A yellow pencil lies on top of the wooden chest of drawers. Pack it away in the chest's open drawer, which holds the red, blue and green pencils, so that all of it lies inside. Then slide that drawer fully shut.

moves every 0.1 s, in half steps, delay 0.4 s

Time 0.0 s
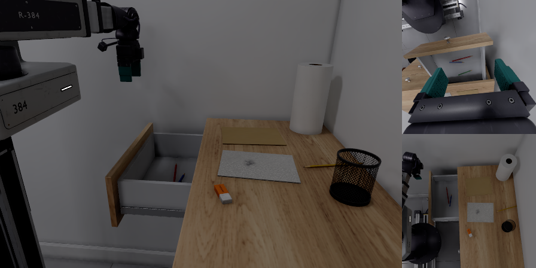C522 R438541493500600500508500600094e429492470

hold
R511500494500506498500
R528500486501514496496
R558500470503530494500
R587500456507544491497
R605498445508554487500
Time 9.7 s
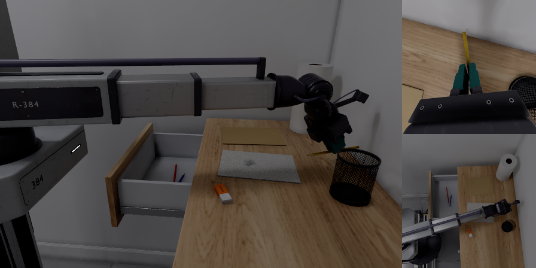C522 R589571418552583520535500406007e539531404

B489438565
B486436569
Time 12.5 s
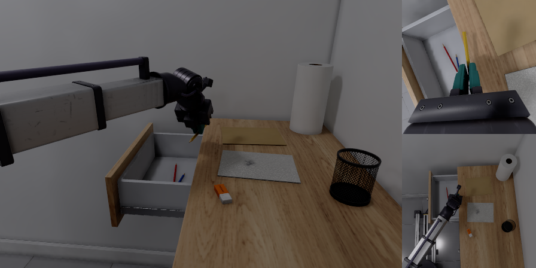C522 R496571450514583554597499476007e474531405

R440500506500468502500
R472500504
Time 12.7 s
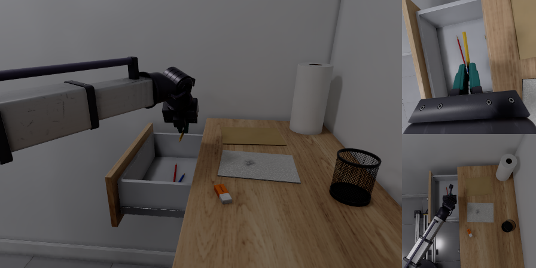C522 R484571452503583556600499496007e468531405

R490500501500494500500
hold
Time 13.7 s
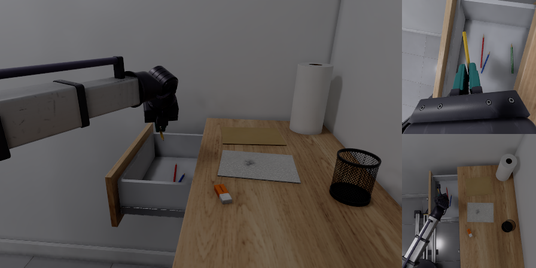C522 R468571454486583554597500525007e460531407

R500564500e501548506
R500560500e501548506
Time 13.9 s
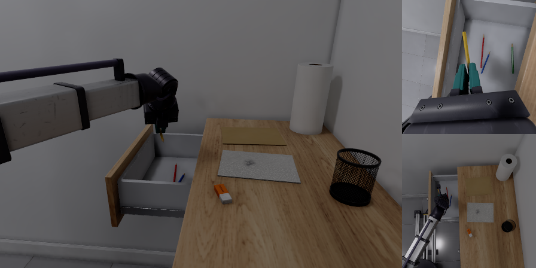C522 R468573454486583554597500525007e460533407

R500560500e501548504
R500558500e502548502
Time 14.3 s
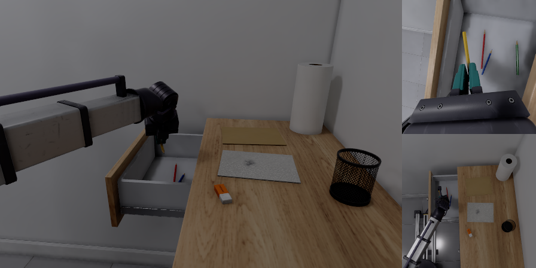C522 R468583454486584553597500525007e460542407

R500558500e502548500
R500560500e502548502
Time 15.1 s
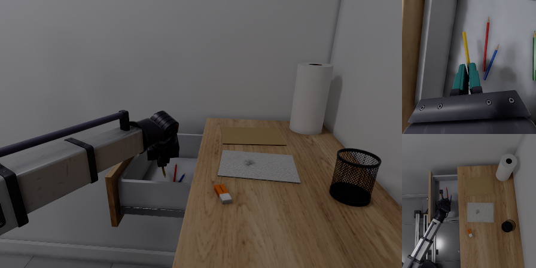C522 R468603454486584553597500525007e460562407

R500548500e501548496
R500538500e501540496
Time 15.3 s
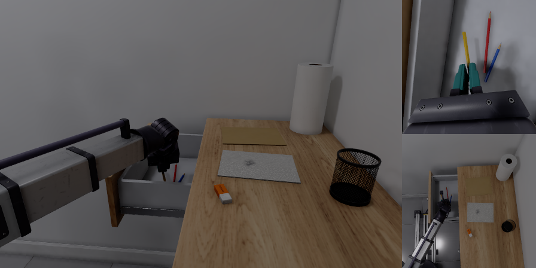C522 R468608454486584553597500525007e460567407

R500522500e502524498
hold
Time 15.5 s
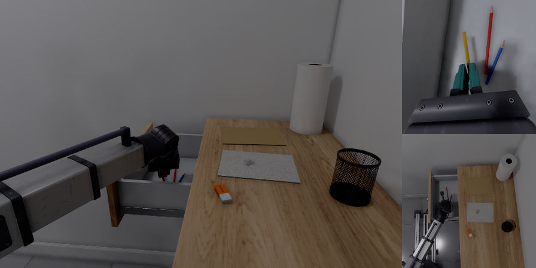C522 R468613454486584553597500525007e460572407

hold
hold
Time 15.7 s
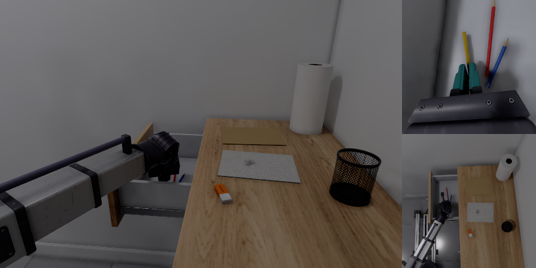C522 R468617454486584553597500525007e460577407

R500498500500500500514
hold
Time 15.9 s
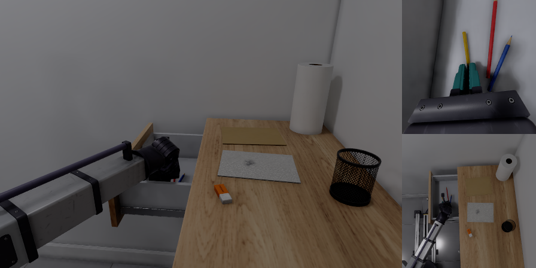C522 R468621454486583554597500525007e460580407

hold
hold
hold
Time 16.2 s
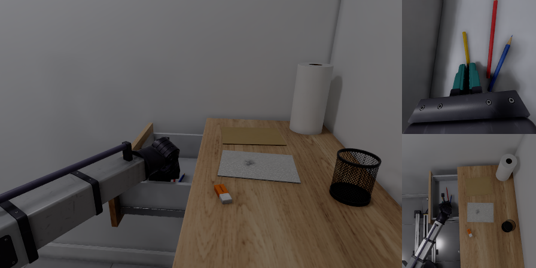C522 R468621454486583554597500525007e460580407

hold
hold
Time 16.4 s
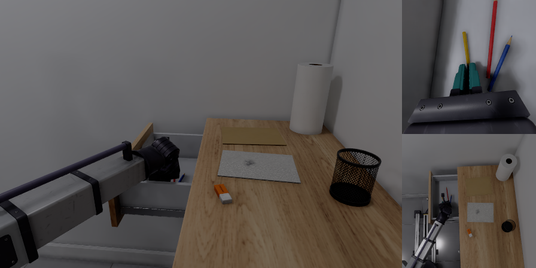C522 R468620454486583554597500525007e460580407

hold
R500498500
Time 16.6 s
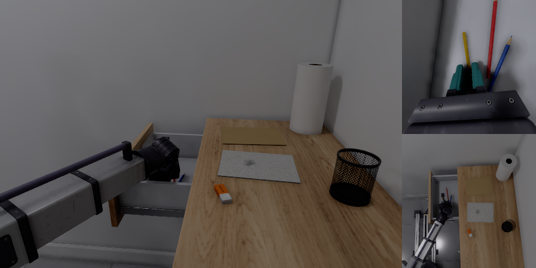C522 R468620454486583554597500525020e460580407

R500490500e502490500
R500476500e502476500
R500460500e502462498
R500446500e502452498
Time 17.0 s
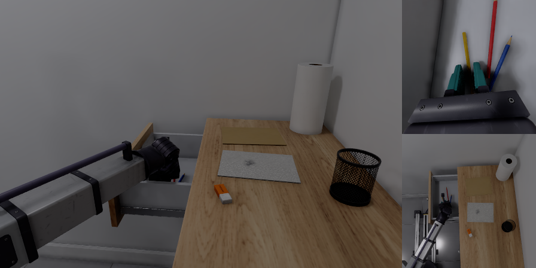C522 R468620454486583554597500525021e460580407

R500436500e503450494
R500440500e501450496
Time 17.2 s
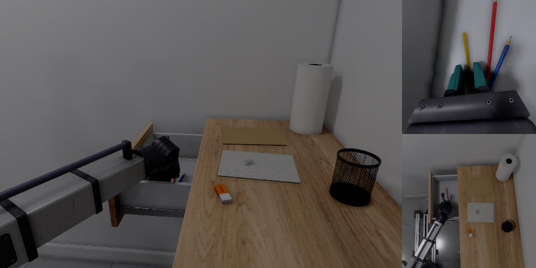C522 R468619454486583554597500525021e460579407

R500442500e502452498
R500442500e502452498
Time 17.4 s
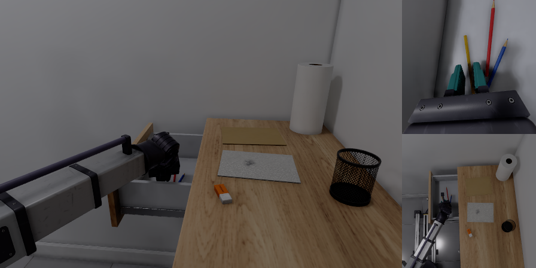C522 R468615454486583554597500525021e460576407

R500440500e502452498
R500442500e502452498
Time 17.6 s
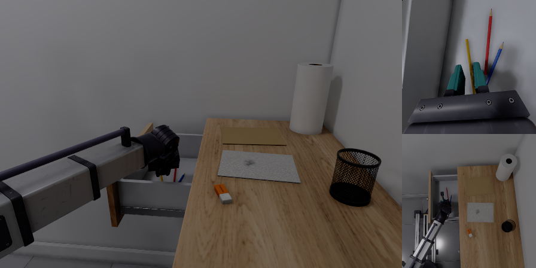C522 R468609454486582556597500525021e460571406

R500444500e502452500
R500444500e502452500
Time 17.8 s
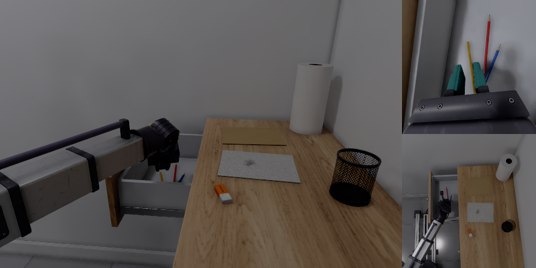C522 R468604454486582556597500525021e460566406

R500444500e502452500
R500448500e500452502
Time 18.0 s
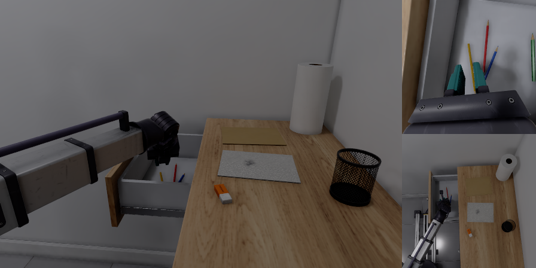C522 R468599454486582556597500525021e460561406

R500460500e501456504
R500476500e501474504
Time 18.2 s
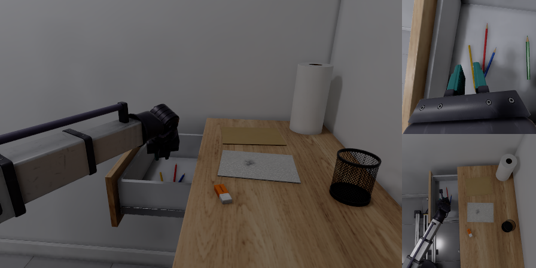C522 R468594454486582555597500525021e460556406

hold
hold
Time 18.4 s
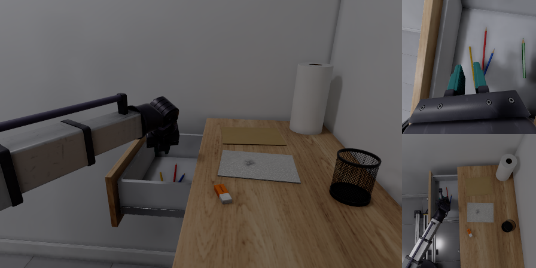C522 R468589454486582555597500525021e460551406

hold
R492500503503494490500
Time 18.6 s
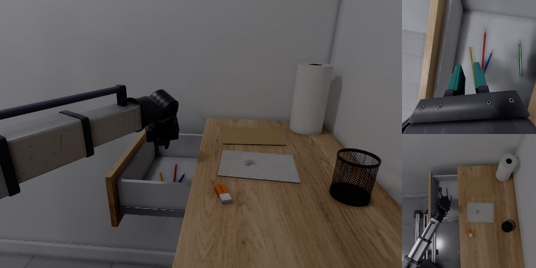C522 R468586454486583554597500525021e460546407

R481498509505488477500
R465498513508480456500
R456496518508472442500
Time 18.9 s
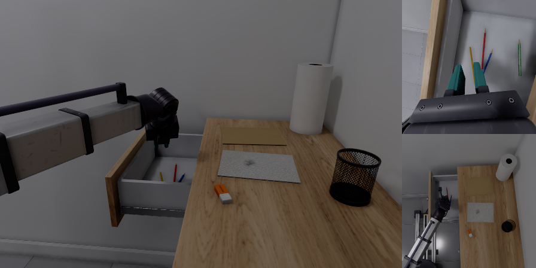C522 R468585454486583554597500525021e460545407

R448496519501468433500
R448494519494468430500
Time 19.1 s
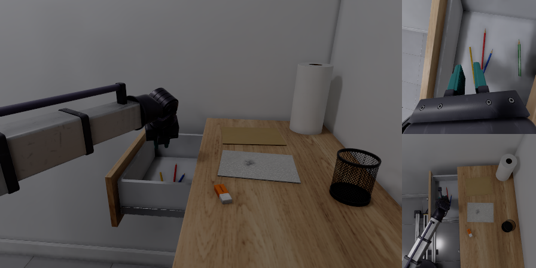C522 R467585454487583554596498527021e459545407

R448494517486468429500
R450496517478470432500
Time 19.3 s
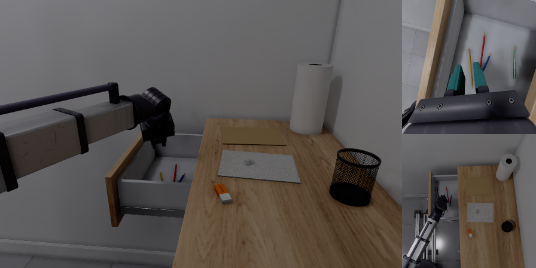C522 R464585455494583556593485532021e454545407

R450496517471470437500
R448496517463472441500
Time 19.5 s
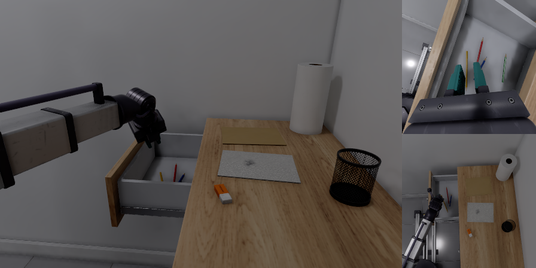C522 R460585457507582557584464542021e444545407

R450494515456472446500
R450494515450472448500
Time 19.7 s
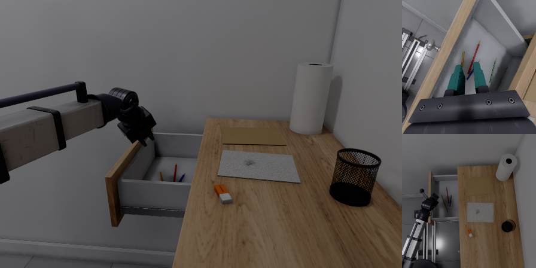C522 R454584459521581555567448552021e434545409

R449494513445474455500
R449496513440476460500
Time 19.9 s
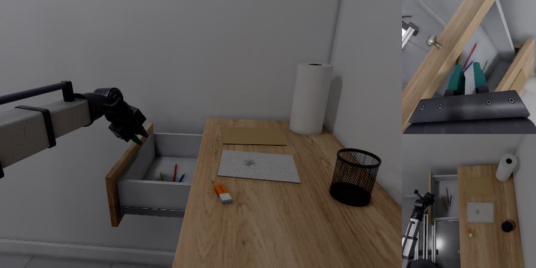C522 R449584460533580550549440564021e425545413

R449496511437476468500
R453496511436478477500
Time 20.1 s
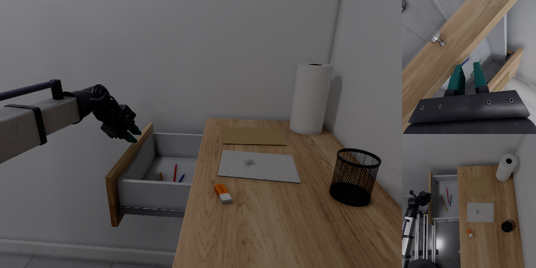C522 R444583462544579542530443576021e416545417

R463496507449484485500
R475498506464490491500
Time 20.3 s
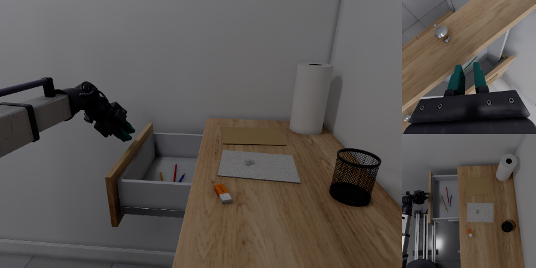C522 R439583463554578533514454588021e408545423

R486500502481496497500
hold
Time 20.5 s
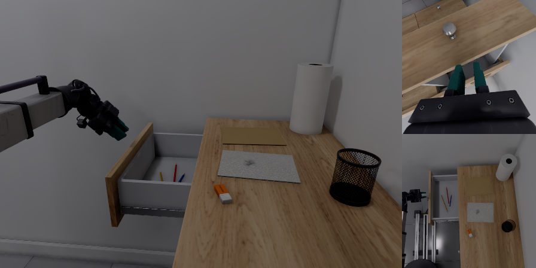C522 R434582464561577521502473596021e401545430

R500500500498500500500
R502500500
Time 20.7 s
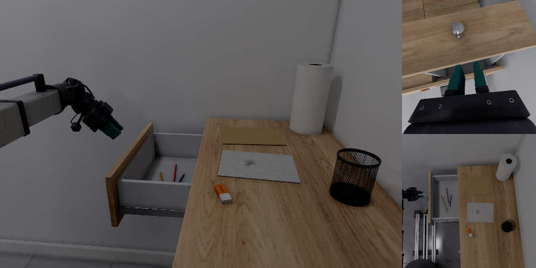C522 R430582465565576510494491599021e396545435

hold
R500506500
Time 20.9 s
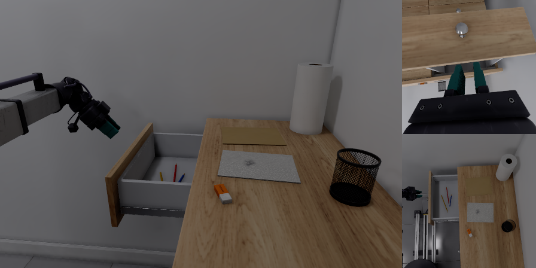C522 R428582466566575506492499600021e394545438

R500518500e500516500
R500534500e500534500
R500548500e504544501
